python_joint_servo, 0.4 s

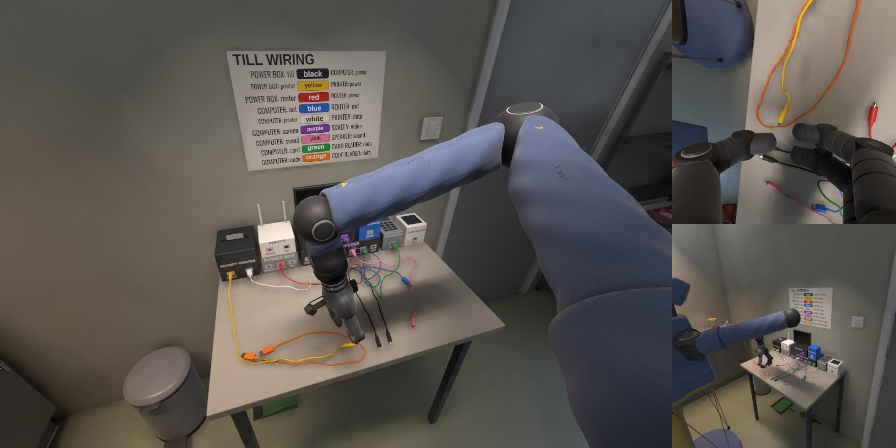R joints 103 35 -111 129 -84 -1 174, 571 -192 885, 2 -20 -98, 99 16 -1, 17, tips 0 -20 159, 15 19 160, -15 19 161. Torso joints 663. Base. Head -17 32. Camera 141 -30 1500, 81 -25 -54, -29 -96 0
arm.servo_j([1.806, 0.607, -1.946, 2.259, -1.466, -0.015, 3.029])
arm.gripper.move(0.017)
arm.move_thumb(0.000, -0.020, 0.159)
arm.move_index(0.015, 0.019, 0.160)
arm.move_middle(-0.015, 0.019, 0.161)
torso.move(0.663)
base.move(0.000, 0.000, 0.000)
head.move(-0.296, 0.561)

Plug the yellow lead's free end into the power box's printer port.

arm.servo_j([1.622, 0.661, -1.865, 2.217, -1.462, -0.136, 3.018])
arm.gripper.move(0.018)
arm.move_index(0.015, 0.020, 0.160)
torso.move(0.666)
